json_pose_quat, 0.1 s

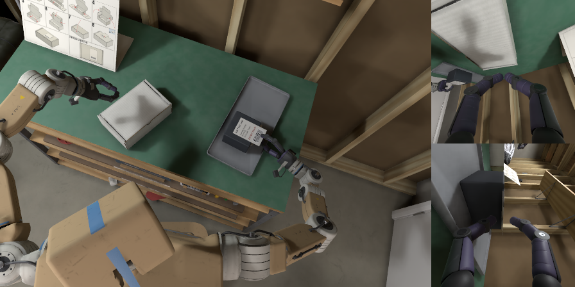R 470 -415 79, 68 73 0, 0 0 100, 24, tips 0 -21 146, 0 20 146. L 607 139 176, 34 -58 -74, 86 50 0, 1, tips 0 11 145, 0 -7 145. Base. Camera 3 -112 1230, 36 -10 -93, -2 -100 9
{"right": {"position": [0.470, -0.415, 0.079], "rotation": [0.259, 0.260, 0.657, 0.658], "gripper": 0.024, "thumb": [0.000, -0.021, 0.146], "index": [0.000, 0.020, 0.146]}, "left": {"position": [0.607, 0.139, 0.176], "rotation": [0.311, 0.465, 0.809, -0.178], "gripper": 0.001, "thumb": [0.000, 0.011, 0.145], "index": [0.000, -0.007, 0.145]}, "base": [0.000, 0.000, 0.000]}

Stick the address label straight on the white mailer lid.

{"right": {"position": [0.469, -0.415, 0.079], "rotation": [0.259, 0.261, 0.658, 0.658]}, "left": {"gripper": 0.004, "thumb": [0.000, 0.010, 0.146], "index": [0.000, -0.009, 0.146]}}
